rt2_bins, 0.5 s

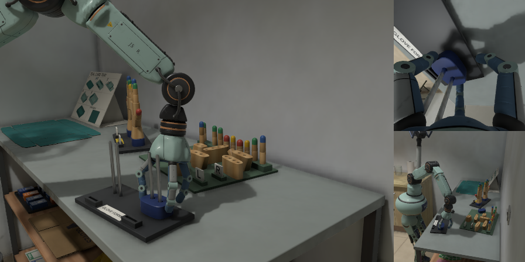R 414 -365 42, -21 -3 -98, 58 -81 -10, 82, tips 0 -53 147, 38 22 146, -43 26 147. Base. Camera 18 -1014 372, 59 78 -22, 79 -61 -3

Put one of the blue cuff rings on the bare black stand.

0 128 127 126 128 128 128 141 128 132 128 123 125 128 132 125 127 128 128 128
